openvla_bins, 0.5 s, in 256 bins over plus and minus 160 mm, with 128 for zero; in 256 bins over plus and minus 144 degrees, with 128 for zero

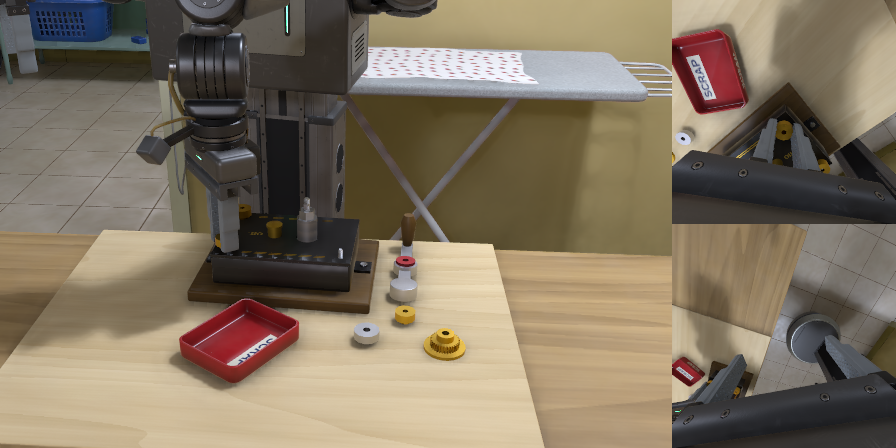R -420 -227 1007, 0 90 44, -48 -39 78, 110. L -135 14 919, -1 89 45, -49 -39 77, 21. Base. Camera 1390, 1 -89 -45

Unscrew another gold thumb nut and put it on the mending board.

128 128 128 128 128 128 255 128 126 128 128 96 112 0 128 128 128
